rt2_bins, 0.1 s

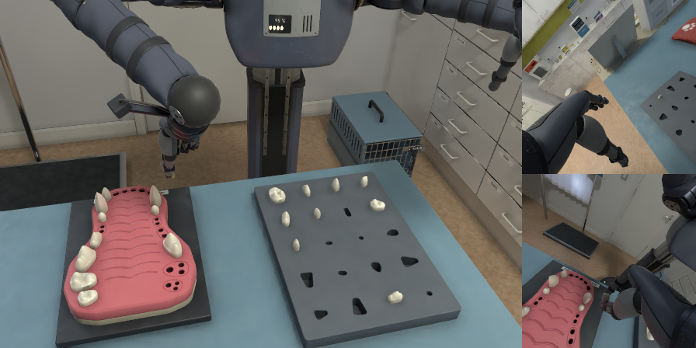R 445 -258 149, 2 -18 -98, -99 -12 0, 1, tips 15 36 125, 16 59 126, 6 44 65, -10 42 58, -22 41 52. L 546 274 324, 0 0 -100, -100 0 0, 96, tips 15 12 123, 21 -106 124, 4 -106 125, -13 -107 122, -28 -104 102. Base. Camera 1133 -159 682, -77 8 -63, 8 100 2

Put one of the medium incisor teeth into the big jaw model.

0 123 116 127 113 124 151 255 128 128 128 128 128 128 128 128 128 128 128 128 128 128 128 128 128 128 128 128 128 0 128 128 128 128 128 128 128 128 128 128 128 128 128 128 128 128 128 128
